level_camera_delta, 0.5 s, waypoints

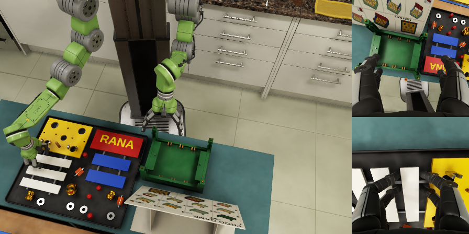R -622 1341 575, 0 100 0, 22 0 97, 42, tips 18 -29 147, 18 29 146, -18 29 146, -18 -29 147. L -56 1110 605, -10 91 -40, -99 -7 7, 126, tips 18 74 147, 18 -74 147, -18 -74 147, -18 74 147. Base. Camera 1363, 0 86 51, 100 0 0

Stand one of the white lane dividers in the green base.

R500497500500500500476t500525492i500467488m500467488r500532488 L456556460539442512469t500483500i500522500m500522500r500478500 B500500500
